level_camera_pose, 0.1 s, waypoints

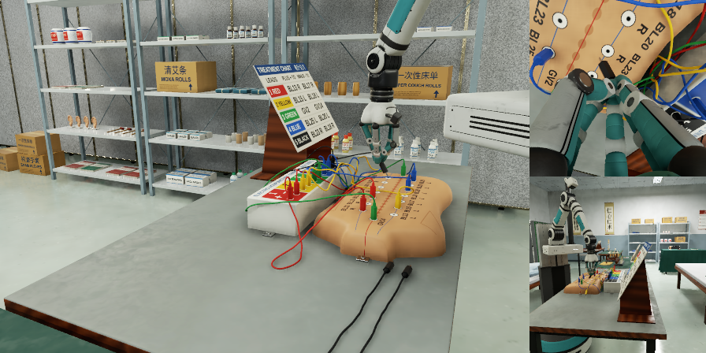R 306 267 1139, 0 100 -1, -69 0 73, 0, tips 0 -8 142, 7 -4 151, 3 2 149, -7 2 150, -8 -7 148. Base. Camera 395, 0 27 96, 100 1 0
R576567535500600499431500573000t500500500i500500500m500500500r500500500l500500500 B500500500

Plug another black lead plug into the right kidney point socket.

R575567534500600499432500573048t500519485i453517457m473465460r531464459l538518461 B499500500
